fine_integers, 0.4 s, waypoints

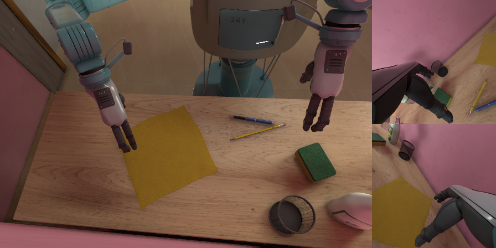R 550 -320 148, 0 1 -100, 93 37 0, 96, tips 15 -12 123, 21 106 124, 4 106 125. L 503 96 216, 0 0 -100, -100 0 0, 96, tips 15 12 123, 21 -106 124, 4 -106 125. Camera 794 -104 717, -41 -11 -91, -9 99 -8
54997,-31958,14758,-17552,-26023,-94,9600,1508,-1205,12307,2121,10567,12424,405,10636,12531,50275,9557,21567,-22227,22202,-10,9600,1517,1197,12310,2118,-10567,12424,409,-10621,12529

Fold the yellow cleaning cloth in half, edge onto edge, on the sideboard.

55674,-32082,13906,-17272,-26208,-87,9266,1508,-505,12407,2121,9867,12524,405,9936,12531,50474,7250,20211,-22602,21902,-132,9252,1517,497,12410,2118,-9867,12523,409,-9921,12529
